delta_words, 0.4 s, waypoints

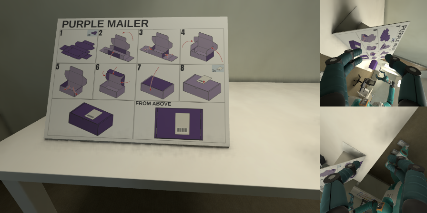R 326 -1 168, -36 92 19, 40 33 -86, 63, tips 0 -40 145, 12 40 147, -12 40 146. L -304 -11 227, 70 40 59, 19 -90 39, 53, tips 0 35 146, 12 -35 147, -12 -35 146. Base. Head 0 24. Camera 201, 0 41 91, 100 0 0

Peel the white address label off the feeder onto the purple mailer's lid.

R right 1 tipaway 0t500500500i500500500m500501500 L right 1 tipaway 0 open 1t500500500i500500500m500500500 B512553501
